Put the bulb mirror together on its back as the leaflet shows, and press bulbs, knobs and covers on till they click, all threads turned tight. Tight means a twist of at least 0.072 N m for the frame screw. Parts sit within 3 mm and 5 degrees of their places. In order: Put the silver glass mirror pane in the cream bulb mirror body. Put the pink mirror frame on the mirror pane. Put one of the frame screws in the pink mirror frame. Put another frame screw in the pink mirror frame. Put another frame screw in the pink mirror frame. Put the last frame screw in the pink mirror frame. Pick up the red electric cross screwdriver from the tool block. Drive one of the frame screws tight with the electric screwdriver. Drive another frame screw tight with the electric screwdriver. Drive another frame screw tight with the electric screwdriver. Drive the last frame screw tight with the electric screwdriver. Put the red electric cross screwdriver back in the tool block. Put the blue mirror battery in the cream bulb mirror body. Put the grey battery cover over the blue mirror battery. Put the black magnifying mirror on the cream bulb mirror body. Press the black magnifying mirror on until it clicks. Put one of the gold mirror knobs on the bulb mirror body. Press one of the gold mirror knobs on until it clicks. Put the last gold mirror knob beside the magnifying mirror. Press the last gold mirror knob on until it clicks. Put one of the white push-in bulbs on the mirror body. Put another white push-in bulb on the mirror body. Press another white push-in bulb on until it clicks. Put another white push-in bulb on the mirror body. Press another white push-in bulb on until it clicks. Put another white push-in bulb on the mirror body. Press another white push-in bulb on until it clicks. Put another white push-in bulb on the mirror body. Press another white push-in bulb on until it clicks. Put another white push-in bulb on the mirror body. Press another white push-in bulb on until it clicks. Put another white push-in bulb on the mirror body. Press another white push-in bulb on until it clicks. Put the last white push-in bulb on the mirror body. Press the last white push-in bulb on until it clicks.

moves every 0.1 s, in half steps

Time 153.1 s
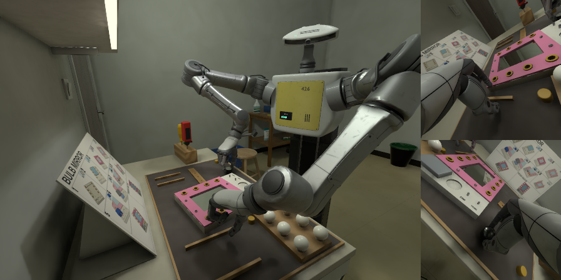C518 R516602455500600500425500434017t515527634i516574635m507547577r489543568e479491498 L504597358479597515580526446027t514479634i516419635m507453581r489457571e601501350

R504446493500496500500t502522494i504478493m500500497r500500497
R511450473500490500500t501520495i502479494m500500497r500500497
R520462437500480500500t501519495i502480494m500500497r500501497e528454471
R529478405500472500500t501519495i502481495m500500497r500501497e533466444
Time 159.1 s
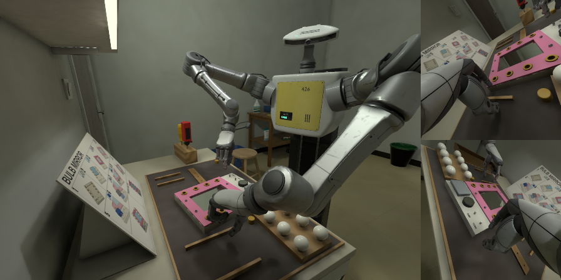C518 R514592445498600495461494408016t515528634i516574636m507547580r489543572e478481516 L504597358479597515580526446027t514479634i516419635m507453581r489457571e601501350

R470502605506494497500e490534671
R468502604504494499500e508530673
R470502602504494499500e527526669
R470508602504494499500e543524660
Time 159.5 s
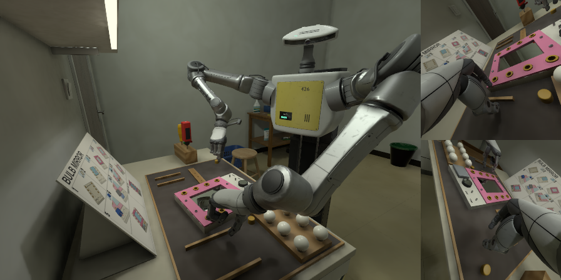C518 R506592469499600498465498406016t515528634i517574635m507547580r489543572e479488552 L504597358479597515580526446027t514479634i516419635m507453581r489457571e601501350

R473516591503494497500e545514625
R481524562e529512569
R490524534e512516530
R498516513503500500500e500514506
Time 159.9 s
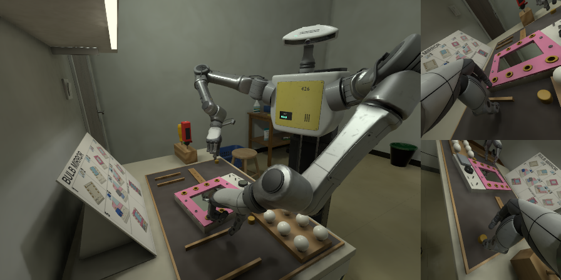C518 R502596483500600499468499405016t515528634i517574635m507547580r489543572e487491571 L504597358479597514580526446027t514479634i516419635m507453581r489457571e600501350

hold
hold
R503498500
hold
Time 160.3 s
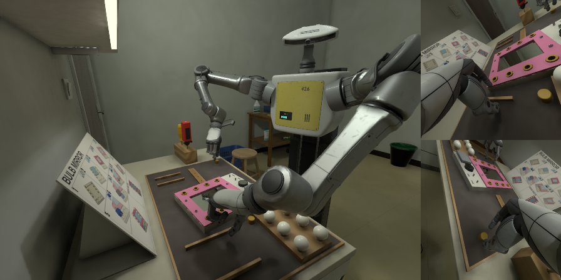C518 R502597484500600500468500405016t515528634i517574635m507547580r489543572e487492571 L504597358479597515580526446027t514479634i516419635m507453581r489457571e600501350

hold
R503500497
hold
hold
